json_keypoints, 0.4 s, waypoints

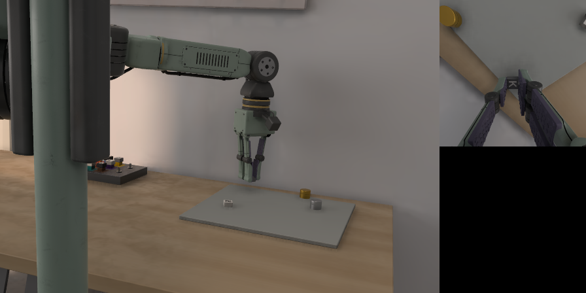R 841 -119 771, 0 0 -100, -74 67 0, 17. Base. Camera -241 -390 1027, 94 30 -18, 32 -95 6
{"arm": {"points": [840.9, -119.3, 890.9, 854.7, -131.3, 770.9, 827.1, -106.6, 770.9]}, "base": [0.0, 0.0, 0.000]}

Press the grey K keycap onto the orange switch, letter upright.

{"arm": {"points": [827.3, -66.5, 914.0, 836.6, -68.7, 794.0, 816.8, -64.5, 794.1]}, "base": [0.1, 0.0, 0.000]}
